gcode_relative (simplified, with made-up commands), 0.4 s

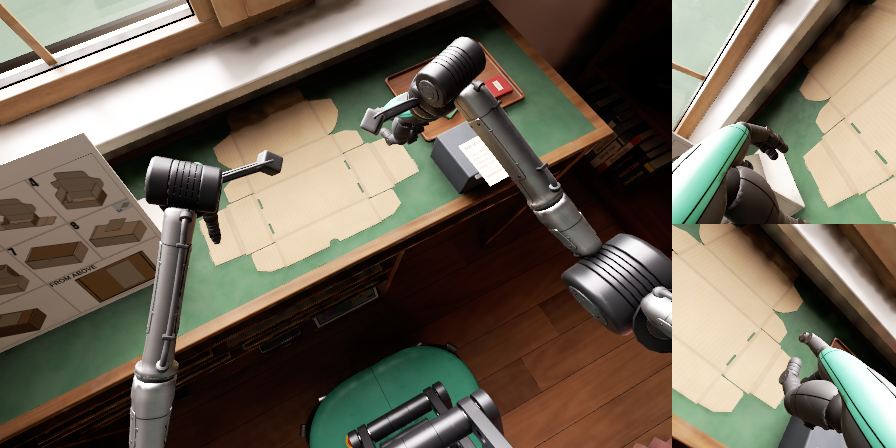R 526 -202 915, -32 -6 -95, 95 2 -32, 0, tips 32 83 87, 27 143 97, 5 31 75, -10 37 59, -21 38 54. L 569 150 935, -14 22 -97, -99 -2 13, 78, tips 15 0 125, 24 -93 125, 6 -93 125, -10 -40 66, -21 -39 60. Base. Camera 256 43 1476, 34 -12 -93, -45 -89 -5

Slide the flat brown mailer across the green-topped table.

T1 G91 G1 X30.7 Y-9.0 Z-59.4
T1 M100 (middle) 0.0 4.2 -5.5
T2 G91 G1 X41.7 Y0.0 Z-75.4 A0.9 B0.2 C0.0 S78.3
